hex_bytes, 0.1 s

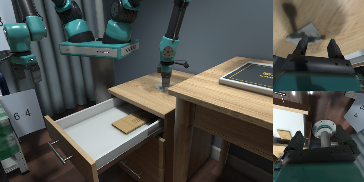R -485 260 775, 0 100 0, -91 0 42, 94. L 149 362 936, 0 100 0, -21 0 -98, 60. Camera 1011, -1 40 92, 100 3 0

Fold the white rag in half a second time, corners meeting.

80080080080080080000080E7E37E98037FAA38507
